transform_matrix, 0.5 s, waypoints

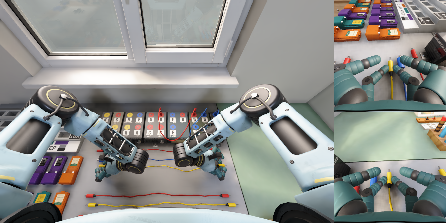R 283 -247 35, -3 -86 -50, -100 4 0, 32, tips 19 -24 109, 19 24 109, -19 9 133, -19 -14 133. L 282 297 32, 7 86 -51, 100 -7 1, 32, tips 19 24 109, 19 -24 109, -19 -10 131, -19 13 132. Base. Head 0 53. Camera 128 0 635, 60 0 -80, 0 -100 0
right matrix: -0.020 -0.999 -0.030 0.283 -0.504 0.036 -0.863 -0.247 0.864 -0.002 -0.504 0.035; gripper: 0.032; thumb: 0.019 -0.024 0.109; index: 0.019 0.024 0.109; middle: -0.019 0.009 0.133; ring: -0.019 -0.014 0.133
left matrix: 0.032 0.997 0.068 0.282 0.505 -0.074 0.860 0.297 0.863 0.007 -0.506 0.032; gripper: 0.032; thumb: 0.019 0.024 0.109; index: 0.019 -0.024 0.109; middle: -0.019 -0.010 0.131; ring: -0.019 0.013 0.132
base: 0.000 0.000 0.000
head: 0.001 0.925

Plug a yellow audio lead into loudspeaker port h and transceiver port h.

right matrix: -0.265 -0.964 -0.035 0.317 -0.770 0.233 -0.594 -0.144 0.581 -0.130 -0.804 0.092; middle: -0.019 -0.007 0.127; ring: -0.022 -0.003 0.129
left matrix: -0.284 0.959 0.021 0.322 0.690 0.189 0.699 0.311 0.666 0.213 -0.715 0.083; middle: -0.019 0.003 0.126; ring: -0.020 0.000 0.127
